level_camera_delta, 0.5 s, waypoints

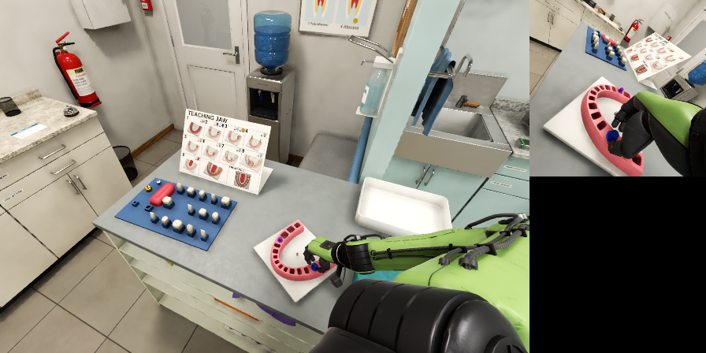R 161 721 384, 1 100 3, -60 -1 80, 24, tips 14 27 124, 23 66 125, 6 67 125, -10 40 66. Base. Head -42 42. Camera 781, 0 67 74, 100 0 0

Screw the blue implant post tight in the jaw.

R501500498502481498500t500500500i501500500m500499501r500500499 B500500500 E501500
